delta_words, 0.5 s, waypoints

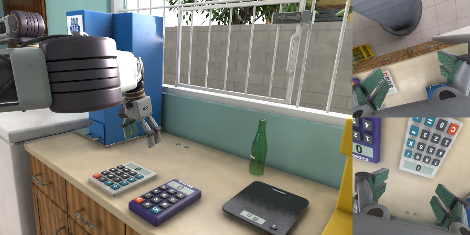R -100 297 824, 14 98 17, -75 0 66, 101. L -447 183 828, 0 100 0, -75 0 67, 112. Camera 428, 1 26 97, 100 -4 0

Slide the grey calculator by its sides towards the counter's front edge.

R left 10 up 30 near 40 tipnear 7 tipleft 6 open 11 L left 1 away 1 tipaway 0
